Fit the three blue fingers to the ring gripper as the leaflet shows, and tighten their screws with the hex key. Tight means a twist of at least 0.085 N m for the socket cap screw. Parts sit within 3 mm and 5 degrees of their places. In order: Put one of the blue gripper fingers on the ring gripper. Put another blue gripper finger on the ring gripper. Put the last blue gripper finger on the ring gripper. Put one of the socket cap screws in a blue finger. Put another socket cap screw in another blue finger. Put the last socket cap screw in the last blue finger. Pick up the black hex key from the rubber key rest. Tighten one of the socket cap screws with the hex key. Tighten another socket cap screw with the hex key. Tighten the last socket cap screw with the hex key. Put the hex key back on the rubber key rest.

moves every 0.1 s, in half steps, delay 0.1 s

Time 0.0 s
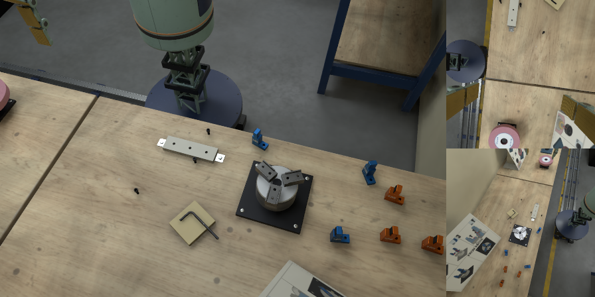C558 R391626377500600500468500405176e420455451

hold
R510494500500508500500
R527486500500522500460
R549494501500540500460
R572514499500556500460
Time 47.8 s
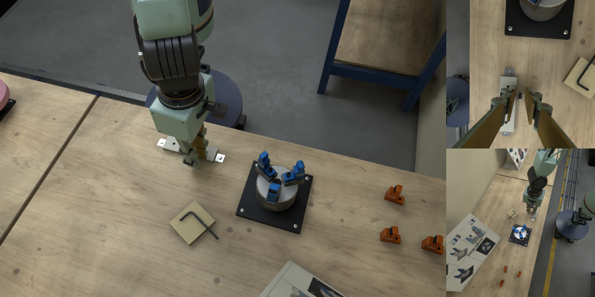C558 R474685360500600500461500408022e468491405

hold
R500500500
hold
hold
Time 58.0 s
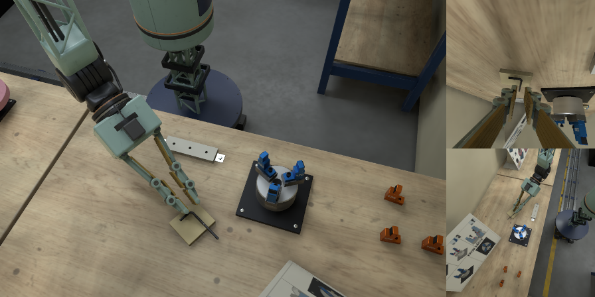C558 R472682327557557441572499569014e426516388

R511516488
R506514493
R500508500
hold
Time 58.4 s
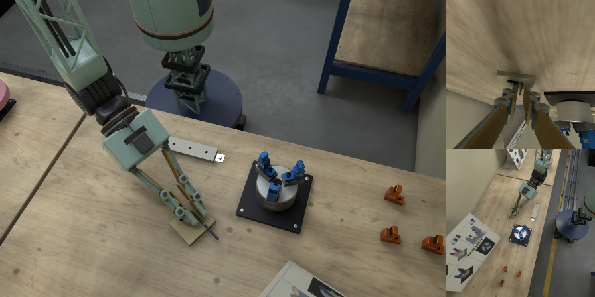C558 R474684324557557441572500569014e428519387

hold
R500506502502502502493
R500506502502502502493
R500506502502500500493
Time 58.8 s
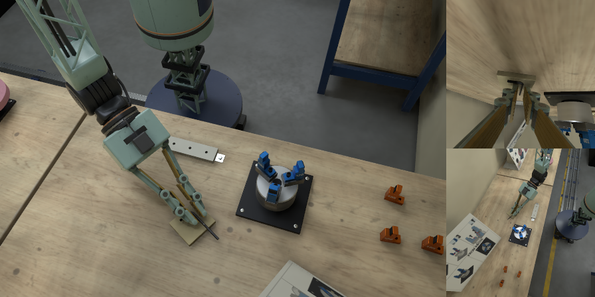C558 R474684324556557440573500569014e428519387

hold
R498504500500500500494
hold
hold
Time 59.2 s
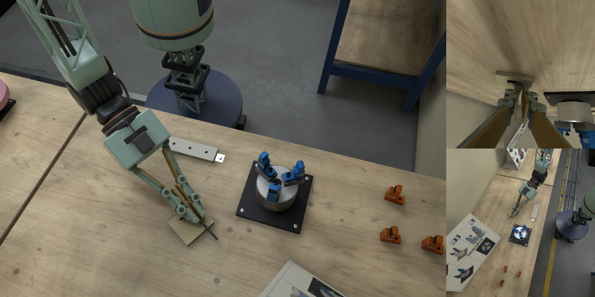C558 R474685325557557440573500569005e428519387

hold
hold
hold
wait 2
R498468500
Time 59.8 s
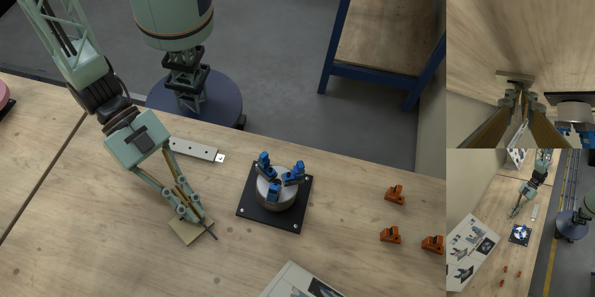C558 R474685325557557440573500569004e428519387

R498430500
R500394502
R502384500502498502500
R510382500497490505500
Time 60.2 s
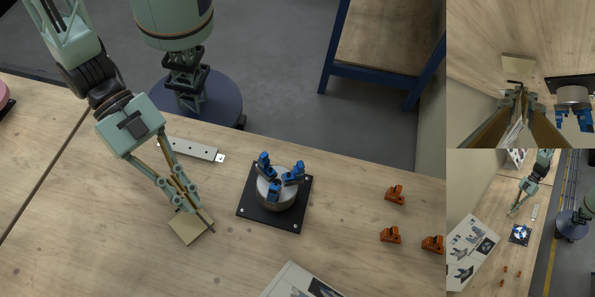C558 R474666324556558440573500568004e430502397

R520386502487478512500
R534414503476462523500
R548442506466446533500
R556470506459440536500
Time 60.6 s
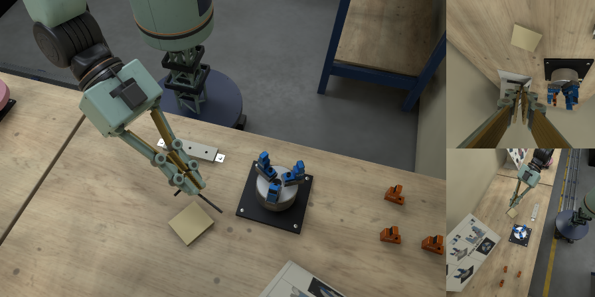C558 R480648325560559446552523582004e434486409

R554488508459438536500
R549494511458438534500
R546496512458436534500
R545494512456436533500
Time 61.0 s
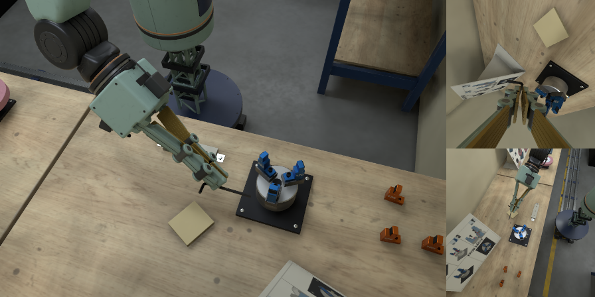C558 R491646327566561456503556583004e439485409

R543496511456438533500
R539498511456438531500
R536498512454438531500
R532498511455436529500
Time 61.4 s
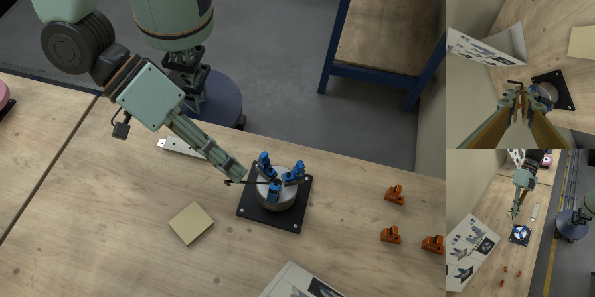C558 R499645330569565467455574551004e444484410

R532496511455436529500
R530498511455436527500
R526498510453436527500
R523500507454436525500
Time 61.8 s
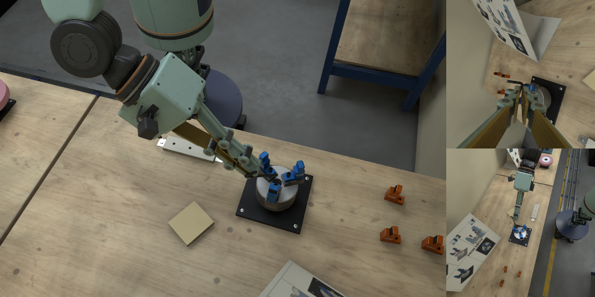C558 R505645332568569476428570497004e449483410

R523500505456436525500
R521500505456436525500
R518498504454436523500
R516498503454434521500
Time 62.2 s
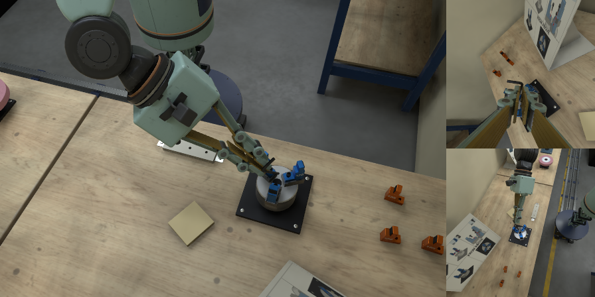C558 R510644333565575484432546443004e453482411

R516498501456434521500
R515498497456434521500
R513500497458436522500
R509506496464446517500
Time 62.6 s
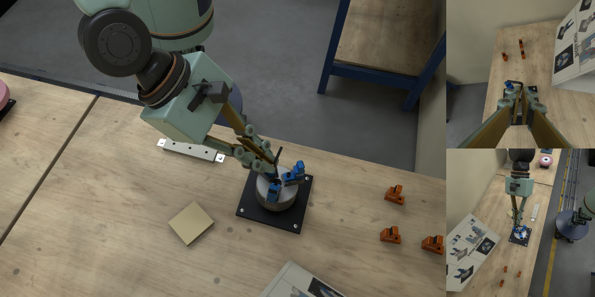C558 R513644332559580490465514407004e458482412

R505512497475460513500
R502510498484478507500
hold
hold
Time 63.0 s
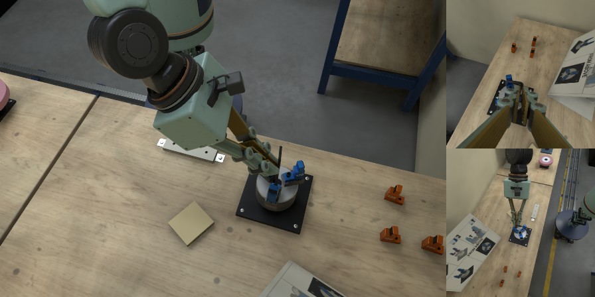C558 R513646332556582491484500401004e460482411

R500498500
R500502500
R500510500498498500500
R500516502
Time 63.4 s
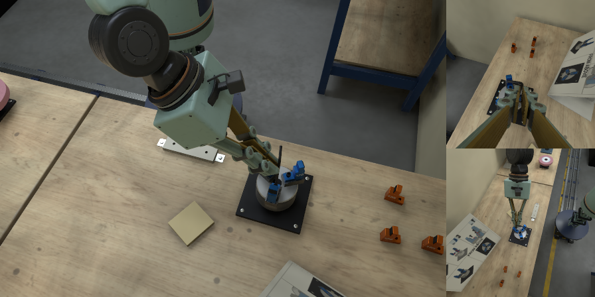C558 R513646332556582490484499401004e460483411

R500514502
R500504500498500500500
hold
hold
